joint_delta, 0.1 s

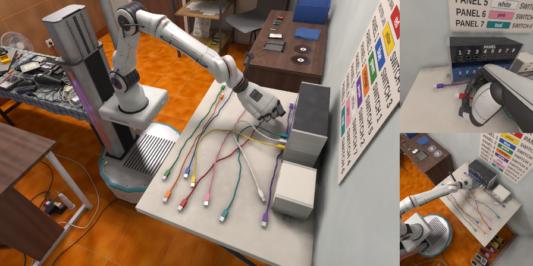R joints 9 21 91 19 28 4, 803 -19 24, 25 45 -86, 88 -48 0, 0, tips 25 52 154, 27 81 157, 9 62 93, -14 58 83, -30 58 75. Torso joints 309. Base. Camera 835 -800 698, -29 62 -73, 93 37 -5

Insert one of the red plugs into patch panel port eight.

R500495490482516510500t501513493i502487493m500501497r499501497l500501498 B500500500
